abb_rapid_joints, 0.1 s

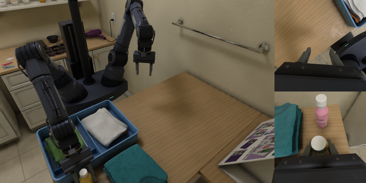R joints 3 39 -11 89 -10 10 -8, 655 -309 51, 64 0 -77, 0 -100 0, 43. L joints -1 6 20 101 -21 81 -19, 376 181 223, 0 0 -100, -71 -71 0, 60. Torso joints 450. Base. Camera 1029 -346 733, -64 47 -61, 59 80 0
T_ROB_R: MoveAbsJ [3.3,38.9,-11.3,88.6,-9.6,10.2,-8.1], vmax, fine, tool0;
T_ROB_R: g_MoveTo 43.0;
T_ROB_L: MoveAbsJ [-1.4,6.4,19.6,101.4,-21.1,80.8,-19.1], vmax, fine, tool0;
T_ROB_L: g_MoveTo 60.4;
Set_torso [449.7];
Set_base [0.0,0.0,0.0];

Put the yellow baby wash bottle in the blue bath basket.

T_ROB_R: MoveAbsJ [3.1,38.4,-11.4,88.7,-9.6,10.6,-8.1], vmax, fine, tool0;
T_ROB_R: g_MoveTo 38.2;
Set_base [0.2,0.0,0.0];
